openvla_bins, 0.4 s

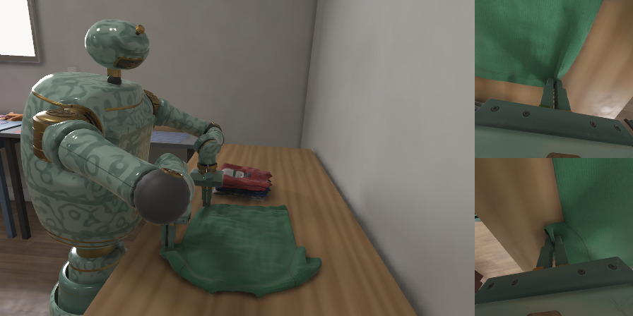R -190 238 824, -7 98 17, 99 8 -7, 6. L -110 162 1084, -4 95 30, -100 -6 6, 4. Base. Camera 501, 5 -95 -30

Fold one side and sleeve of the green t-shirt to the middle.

130 122 126 129 127 130 18 128 125 127 128 128 131 2 128 128 128
